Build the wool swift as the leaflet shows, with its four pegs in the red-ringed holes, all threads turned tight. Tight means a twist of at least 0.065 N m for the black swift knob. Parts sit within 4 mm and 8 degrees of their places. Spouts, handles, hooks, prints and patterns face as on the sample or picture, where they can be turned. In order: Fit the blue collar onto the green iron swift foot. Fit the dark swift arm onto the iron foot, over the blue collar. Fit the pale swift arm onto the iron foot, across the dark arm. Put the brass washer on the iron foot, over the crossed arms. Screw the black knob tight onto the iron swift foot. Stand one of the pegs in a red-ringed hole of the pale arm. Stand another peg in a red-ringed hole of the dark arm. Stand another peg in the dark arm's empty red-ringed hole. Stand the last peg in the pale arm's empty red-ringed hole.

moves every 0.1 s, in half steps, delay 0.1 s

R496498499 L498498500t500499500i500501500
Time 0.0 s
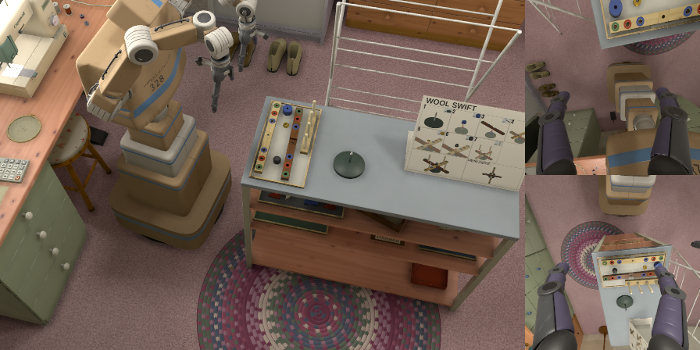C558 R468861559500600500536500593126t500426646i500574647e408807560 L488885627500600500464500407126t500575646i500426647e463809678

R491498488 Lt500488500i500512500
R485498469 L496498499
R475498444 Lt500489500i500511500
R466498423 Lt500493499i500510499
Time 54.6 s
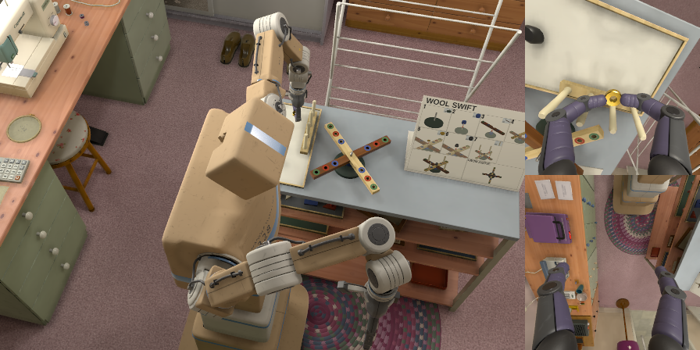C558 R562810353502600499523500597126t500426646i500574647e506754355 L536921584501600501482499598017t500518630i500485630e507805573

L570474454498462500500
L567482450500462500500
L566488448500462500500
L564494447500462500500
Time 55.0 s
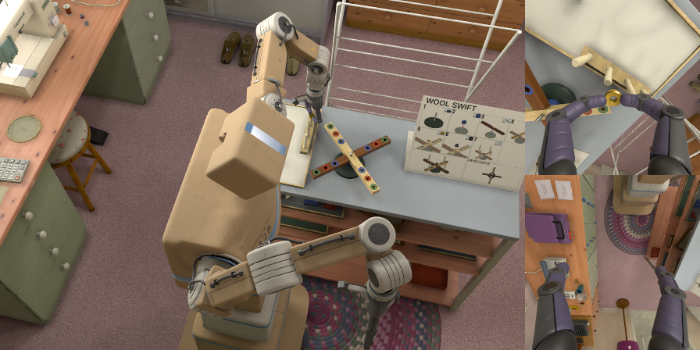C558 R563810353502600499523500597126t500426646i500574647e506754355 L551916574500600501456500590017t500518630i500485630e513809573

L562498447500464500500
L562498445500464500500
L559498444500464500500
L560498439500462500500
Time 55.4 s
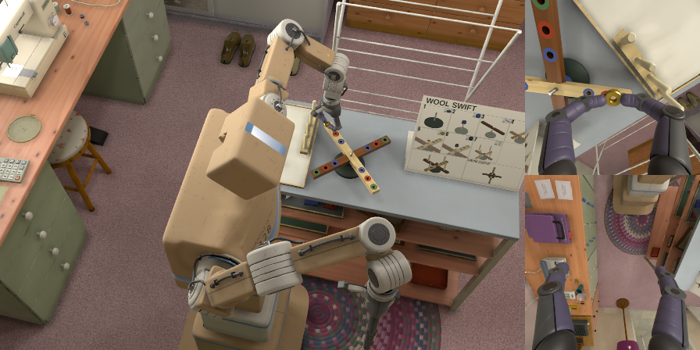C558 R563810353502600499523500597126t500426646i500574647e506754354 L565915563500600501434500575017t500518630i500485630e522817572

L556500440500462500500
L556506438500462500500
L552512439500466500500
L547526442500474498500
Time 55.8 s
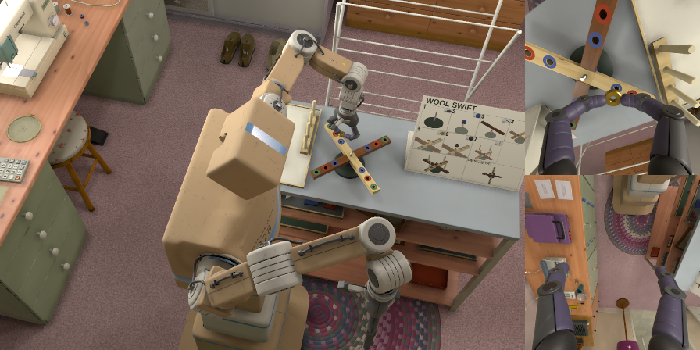C558 R563810353502600499523500597126t500426646i500574647e506753354 L577915551499600500416499554017t500518630i500485630e534826567

L535540455502486498500
L519542473
L506534488
L498520498500500500500
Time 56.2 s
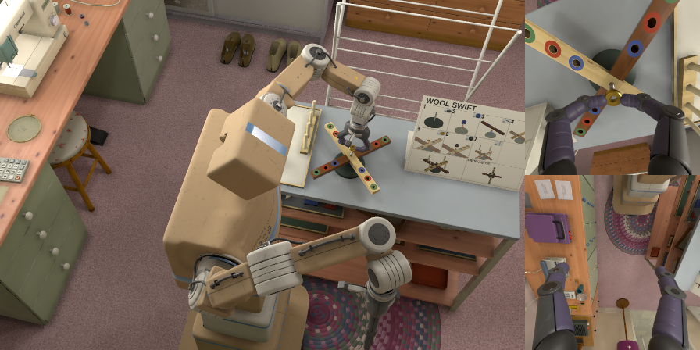C558 R563810353502600499523500597126t500426646i500574647e505753354 L584922543500600501411500546017t500518630i500485630e540832562

hold
hold
hold
hold
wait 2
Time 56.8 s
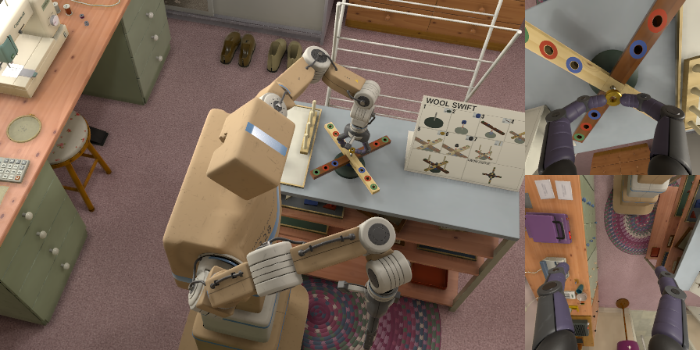C558 R563810353502600499523500597126t500426646i500574647e506753354 L584924543500600501411499546017t500518630i500485630e540832562

L498502498
L500506498
L500508498
L500510498
L498512498
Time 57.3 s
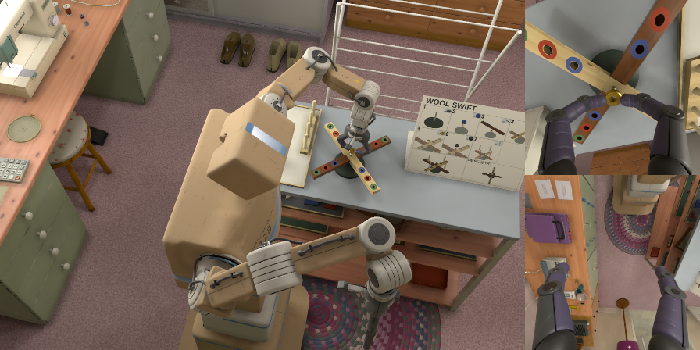C558 R563810353502600499523500597126t500426646i500574647e506753354 L584926543500600501411499546017t500518630i500485630e541833561

L498512498
L498512498
L498512498
L498512498
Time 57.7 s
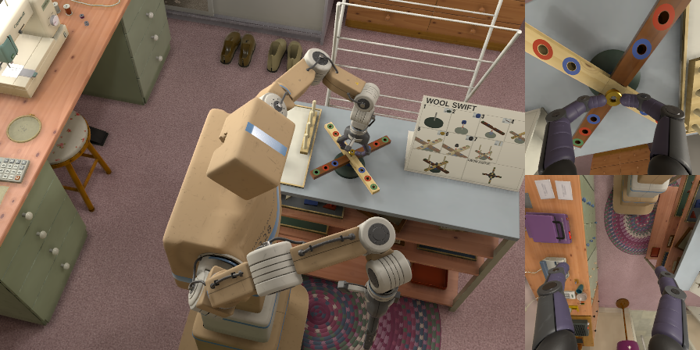C558 R563810353502600499523500597126t500426646i500574647e506753354 L584928543500600501411499546017t500518630i500485630e541834561

L498512498
L498510498
L498510498
L498512498
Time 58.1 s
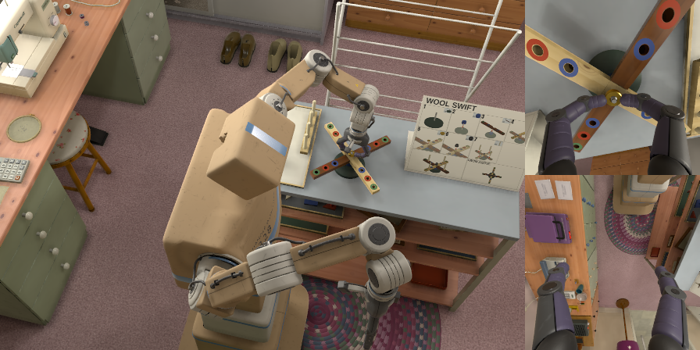C558 R563810353502600499523500597126t500426646i500574647e506753354 L584930543500600501411499546017t500518630i500485630e541835561

L498514498
L498510498
hold
hold
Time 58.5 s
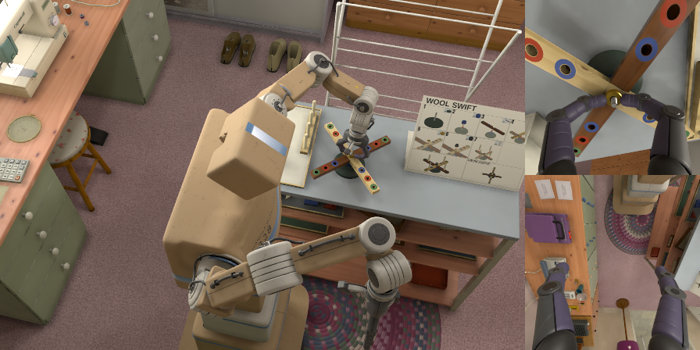C558 R563810353502600499523500597126t500426646i500574647e506753354 L584932543500600501411499546017t500518630i500485630e542836560

hold
Lt500497499i500506497
Lt500500499i500501500
Lt500502500i500498500
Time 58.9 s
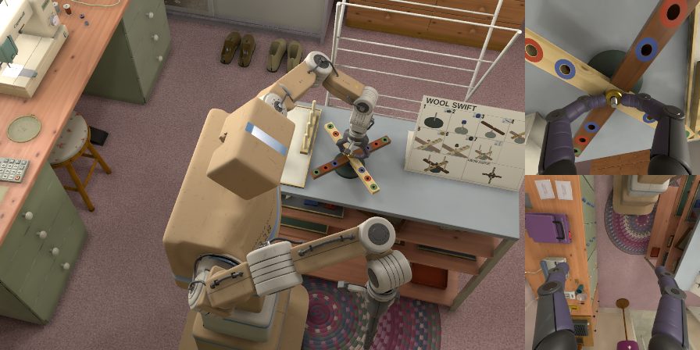C558 R563810353502600499523500597126t500426646i500574647e506753354 L584932543500600501411499546018t500519630i500485630e542836560

Lt500504500i500496500
Lt500508501i500490499
Lt500507500i500491500
Lt500503500i500494500
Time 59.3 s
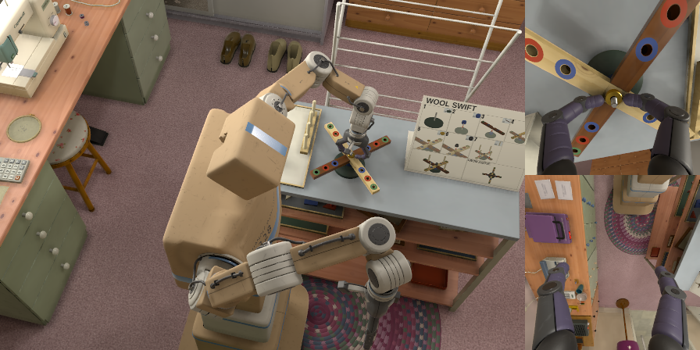C558 R563810353502600499523500597126t500426646i500574647e506753354 L584932543500600501411499546032t500526631i500477630e542836560

hold
hold
Lt500499500
L498494498
L498478498
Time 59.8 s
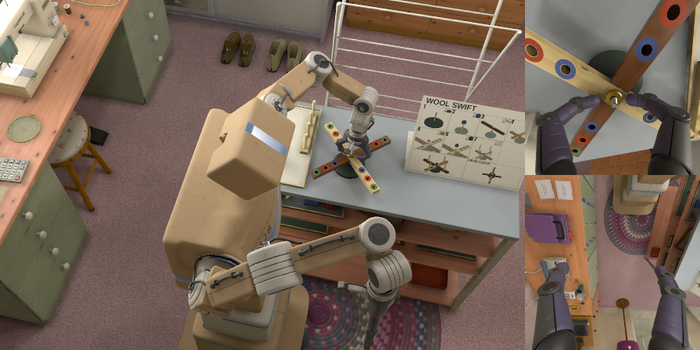C558 R563810353502600499523500597126t500426646i500574647e506753354 L584932543500600501411499546034t500526630i500475630e542836560

L498468498
L498466498
L498476498
hold
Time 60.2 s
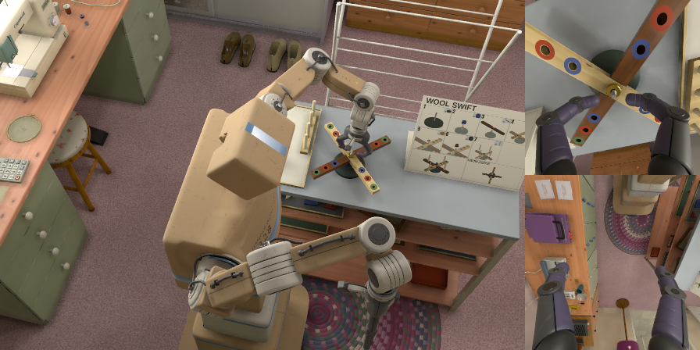C558 R562810353502600499523500597126t500426646i500574647e505753354 L584925543500600501411500546034t500526630i500475630e541833562

hold
hold
Lt500502502i500498502
Lt500511510i500488511
Lt500527516i500470517
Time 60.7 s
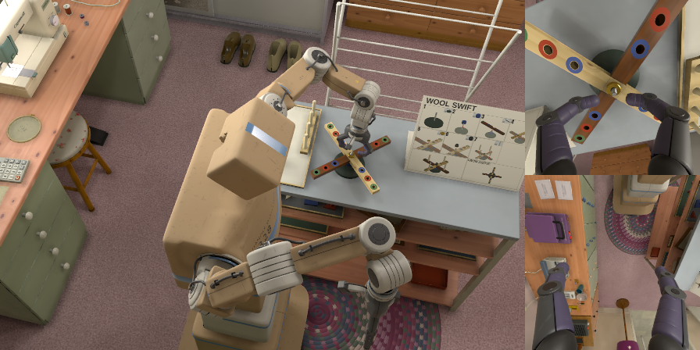C558 R563810353502600499523500597126t500426646i500574647e506753354 L584925543500600501411499546036t500527631i500474632e541833562

Lt500536514i500463514
Lt500533507i500468507
Lt500523500i500477500
Lt500513499
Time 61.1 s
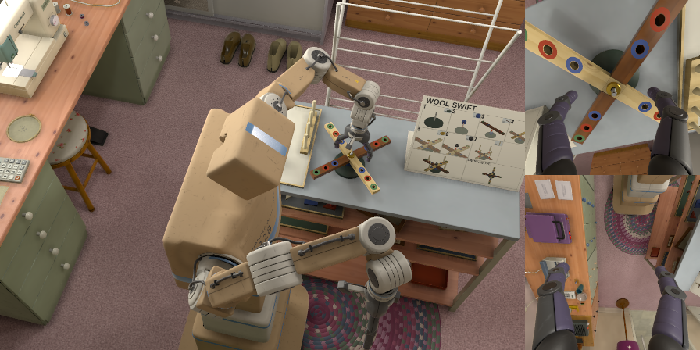C558 R563810353502600499523500597126t500426646i500574647e506753354 L584925543500600501411499546120t500569647i500431648e541833562

Lt500506499i500495499
hold
L494492499t500488500i500512500
L490476500
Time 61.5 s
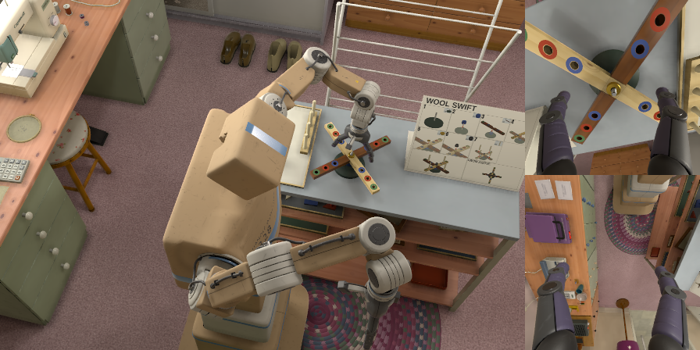C558 R563810353502600499523500597126t500426646i500574647e506753354 L584925543500600501411499546126t500572647i500429647e540833562

L471468500500496500500t500489499i500510499
L445474500500490500500t500493499i500510499
L419484504500484500500t500494500i500511500
L403496505500476500500t500495500i500512500
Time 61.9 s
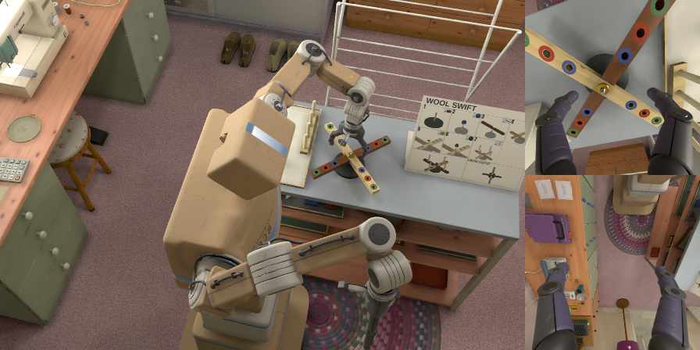C558 R563810353502600499523500597126t500426646i500574647e505753354 L574919544500600501409500541098t500559646i500444647e533827567

L395506505498472500500t500494500i500512500
L392510504498470500500t500493500i500511500
L392510504498470500500t500493500i500512500
L395508505498470500500t500492500i500512500e446452514
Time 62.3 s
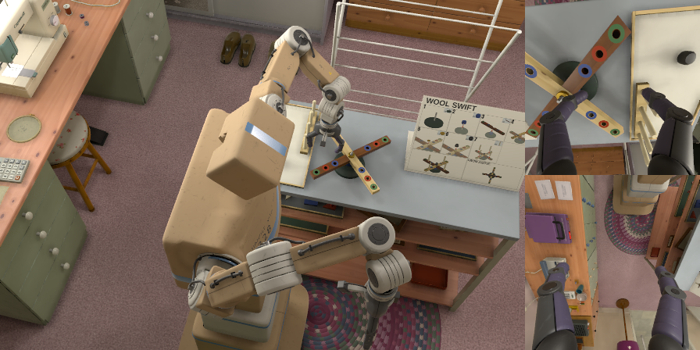C558 R562810353502600499523500597126t500426646i500574647e506753355 L555920545500600501403500523079t500552646i500456647e524819571

L395508505498470500500t500492500i500512500
L393510506498470500500t500492500i500511500
L393516506500470500500t500492500i500505500
L397522505500472500500t500490500i500504500
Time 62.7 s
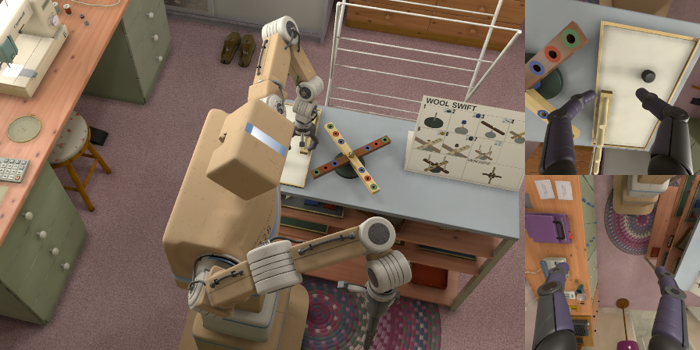C558 R562810353502600499523500597126t500426646i500574647e506754355 L531923546500600500400500499055t500541646i500470647e513808573

L409530504500478500500t500488500
L427538502498486498500t500499499i500505499
L453542502498492498500t500496499i500510498
L476538501i500503499
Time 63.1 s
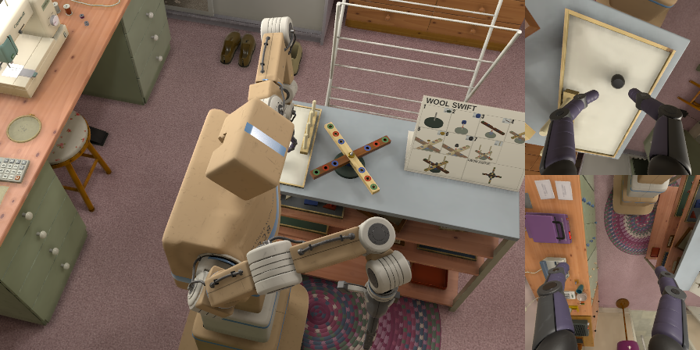C558 R562810353502600499523500597126t500426646i500574647e506754355 L516928546500600500401500488044t500534646i500473646e512808573

L491528498500500500500t500491499i500506499
L498516498t500497500i500495501
L498508498t500499501
hold
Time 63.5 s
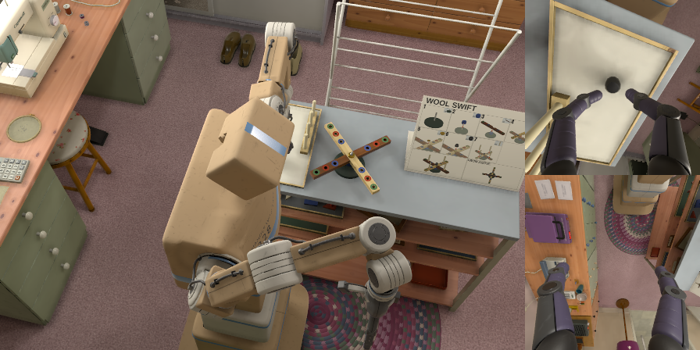C558 R563810353502600499523500597126t500426646i500574647e506754355 L515933547500600500401500487037t500528646i500474646e514814573

hold
L498502498
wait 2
L496522501502500500500
L496542501
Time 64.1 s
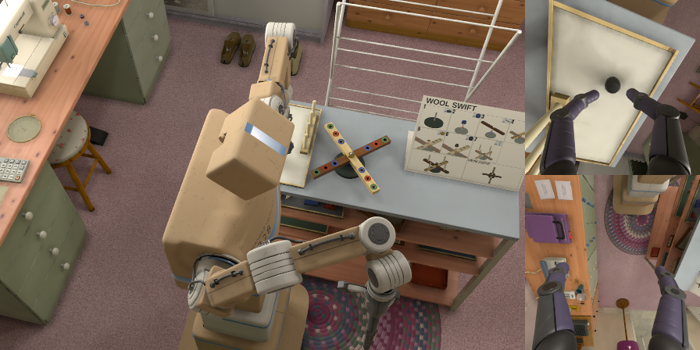C558 R562810353502600499523500597126t500426646i500574647e506754355 L515935547500600500401500487040t500529646i500472646e515815573

L496548501
L498540500
L498524498
hold
